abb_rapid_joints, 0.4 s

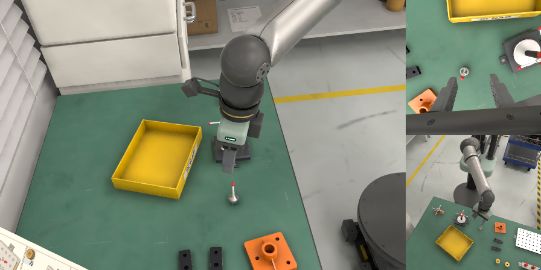R joints -3 53 41 60 -39 73 -122, 678 244 116, 13 -4 -99, -30 -95 0, 49. Torso joints 452. Camera 715 765 696, 2 -71 -70, -99 6 -8
MoveAbsJ [-3.5,53.0,40.7,60.1,-39.1,73.0,-121.6], vmax, fine, tool0;
g_MoveTo 49.3;
Set_torso [451.8];

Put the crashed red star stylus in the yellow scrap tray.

MoveAbsJ [0.8,42.8,35.3,75.4,-44.0,64.6,-101.1], vmax, fine, tool0;
